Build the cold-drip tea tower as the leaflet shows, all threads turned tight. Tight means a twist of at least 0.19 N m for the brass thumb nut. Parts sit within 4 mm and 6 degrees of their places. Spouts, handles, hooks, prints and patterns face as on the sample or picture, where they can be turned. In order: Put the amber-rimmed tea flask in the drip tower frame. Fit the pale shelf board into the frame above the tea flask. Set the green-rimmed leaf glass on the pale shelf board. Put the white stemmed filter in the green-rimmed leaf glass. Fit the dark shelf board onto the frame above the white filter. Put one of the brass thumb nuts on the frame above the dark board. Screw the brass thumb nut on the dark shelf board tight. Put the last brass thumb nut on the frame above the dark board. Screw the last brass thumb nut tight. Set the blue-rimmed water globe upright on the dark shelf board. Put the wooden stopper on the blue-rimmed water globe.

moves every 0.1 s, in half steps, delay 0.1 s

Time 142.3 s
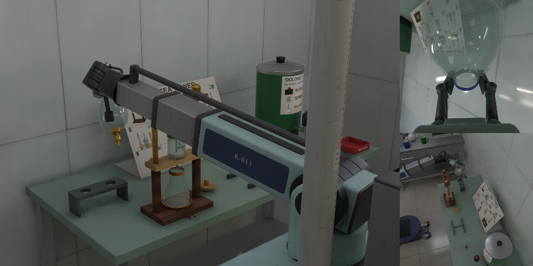C519 R432605652494538592402516488048e452588584

R584386462544508515500
R584388462544508515500
R584388460544506515500
R584388460544506515500
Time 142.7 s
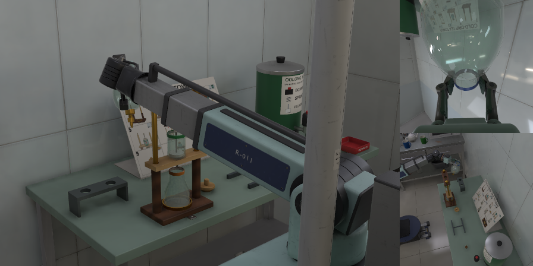C519 R446586645497514599401510495048e465584574

R586388459544504515500
R592396461540504511500
R600404460533504510500
R610420459523502507500
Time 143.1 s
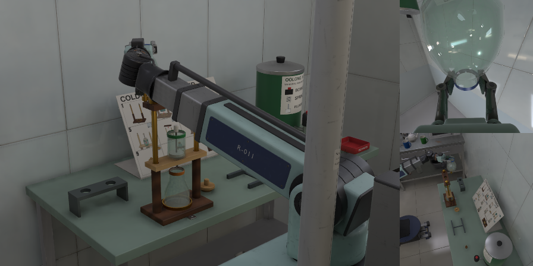C519 R460568639499490599400503499048e477580566

R614438460
R599464468
R574484475
R543496487
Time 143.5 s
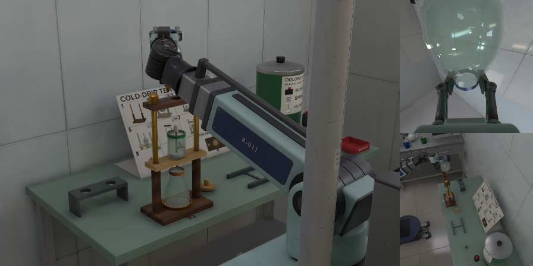C519 R476559633499483599400500499048e493576560

R519500494
hold
hold
hold
R502510502502500500500
